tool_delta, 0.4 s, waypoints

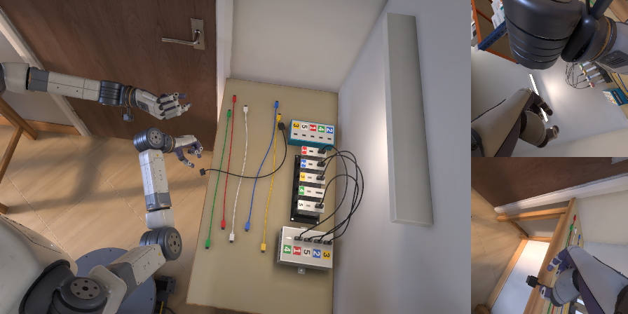R -97 1184 507, 48 77 -42, 47 18 87, 19, tips 15 24 124, 15 71 125, 6 44 74, -10 40 66, -22 39 60. L -118 932 594, 91 6 41, -41 21 89, 12, tips 15 -28 124, 15 -67 126, 6 -44 74, -10 -40 66, -21 -39 59. Base. Camera 2000, 4 91 40, 100 -4 0

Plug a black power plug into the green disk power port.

R499500557505503502501t500499500i500500500m500500500r500500499l500500501 L500500500500500500501t500500500i500499500m500500500r500500500l500500499 B500500500
